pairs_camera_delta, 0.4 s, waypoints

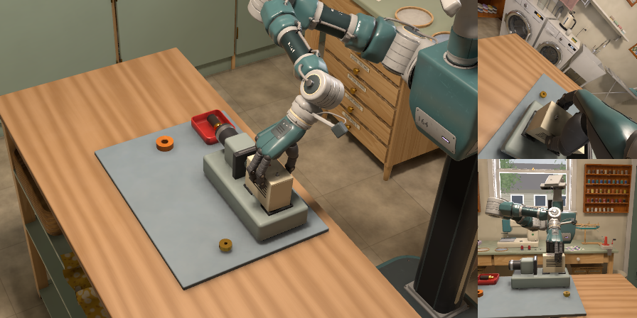R 76 39 1733, -7 75 66, -88 27 -40, 50, tips 15 14 124, 23 79 125, 6 79 125, -10 43 56, -22 42 51. Base. Camera 1304, 3 -76 -65

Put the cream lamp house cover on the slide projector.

position x=+0 y=+2 z=+2 rotation rx=+0.7 ry=+1.2 rz=-1.4 grip=-15 thumb thumb_x=+3 thumb_y=+37 thumb_z=-10 index index_x=-2 index_y=-20 index_z=-4 middle middle_x=+0 middle_y=-19 middle_z=-5 ring ring_x=+0 ring_y=+0 ring_z=+0 little little_x=+1 little_y=-1 little_z=+1 | base forward=+0 left=+0 turn_left=+0.0
